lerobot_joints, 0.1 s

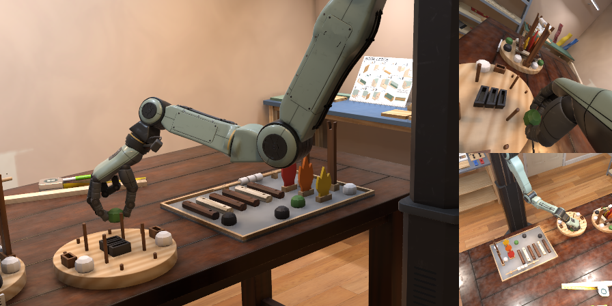R joints -15 22 82 23 -76 -40, 641 247 996, -1 -1 -100, 58 82 -1, 31, tips 20 31 148, 31 81 149, 8 80 149, -13 51 67. Torso joints 832. Base. Camera -618 1059 1504, 70 -67 -25, -70 -71 -5
{"j1.pos": -15.1, "j2.pos": 21.8, "j3.pos": 82.0, "j4.pos": 23.3, "j5.pos": -75.8, "j6.pos": -39.7, "grip.pos": 27, "thumb_x.pos": 19.6, "thumb_y.pos": 30.8, "thumb_z.pos": 148.0, "index_x.pos": 30.6, "index_y.pos": 81.4, "index_z.pos": 149.4, "middle_x.pos": 8.3, "middle_y.pos": 80.5, "middle_z.pos": 149.4, "ring_x.pos": -13.4, "ring_y.pos": 51.3, "ring_z.pos": 67.5, "t1.pos": 831.5, "forward.pos": 0.0, "left.pos": 0.0, "turn_left.pos": 0.0}

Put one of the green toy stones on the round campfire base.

{"j1.pos": -16.1, "j2.pos": 22.9, "j3.pos": 78.3, "j4.pos": 23.3, "j5.pos": -71.9, "j6.pos": -39.7, "grip.pos": 14, "thumb_x.pos": 20.7, "thumb_y.pos": 47.0, "thumb_z.pos": 144.0, "index_x.pos": 29.5, "index_y.pos": 73.2, "index_z.pos": 147.6, "middle_x.pos": 8.1, "middle_y.pos": 72.9, "middle_z.pos": 147.1, "ring_x.pos": -13.3, "ring_y.pos": 50.5, "ring_z.pos": 67.9, "t1.pos": 831.5, "forward.pos": 0.0, "left.pos": 0.0, "turn_left.pos": 0.0}
